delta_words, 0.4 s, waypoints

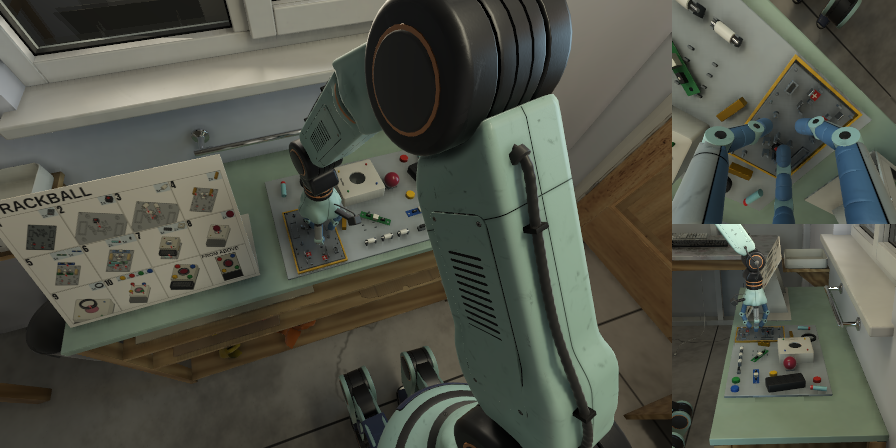R -34 640 397, 1 100 0, -90 0 -43, 31, tips 0 -23 147, 20 12 147, -20 11 146. Base. Head -17 57. Camera 698, 0 84 54, 100 0 0

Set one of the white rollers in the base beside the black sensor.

R right 45 down 4 near 40 ccw 46 open 1t500500500i501501500m499500500 B500500500
